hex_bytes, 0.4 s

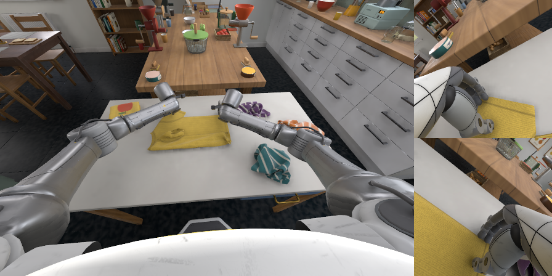R 89 595 616, 0 100 0, -9 0 100, 37, tips 14 24 134, 25 77 135, 6 77 135, -11 78 132. L -220 594 670, 0 100 0, 32 0 -95, 37, tips 14 -24 134, 25 -77 135, 6 -77 136, -12 -78 131. Base. Camera 1412, 0 80 60, 100 0 0

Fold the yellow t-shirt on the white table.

7FB7D0800800800800EC080F8E97CD7F17877E48007B17F08007C08008008297FF800800800F1F81D7047BF7F387E7D48008597EA800843800800800800
